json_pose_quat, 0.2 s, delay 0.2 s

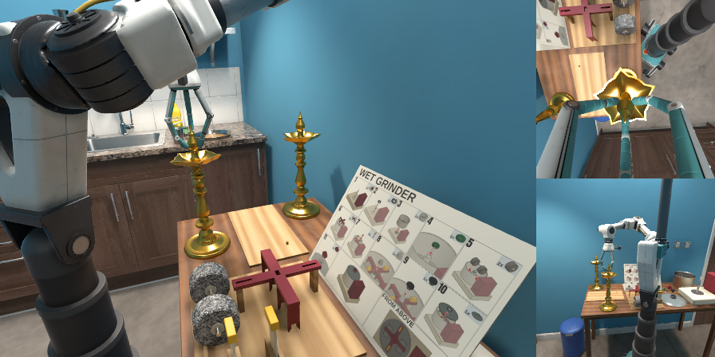R 365 -85 333, 0 0 -100, -6 100 0, 27, tips 0 -20 199, 17 10 199, -18 10 199. Base. Camera -297 -559 509, 87 34 -35, 34 -94 -5
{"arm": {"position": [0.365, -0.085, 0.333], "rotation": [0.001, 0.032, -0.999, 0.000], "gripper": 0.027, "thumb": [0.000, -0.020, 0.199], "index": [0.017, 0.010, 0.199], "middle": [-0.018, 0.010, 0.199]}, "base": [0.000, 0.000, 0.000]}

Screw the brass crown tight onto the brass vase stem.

{"arm": {"rotation": [0.002, 0.061, -0.998, -0.001], "gripper": 0.013, "thumb": [0.000, -0.018, 0.198], "index": [0.014, 0.009, 0.199], "middle": [-0.014, 0.008, 0.198]}}
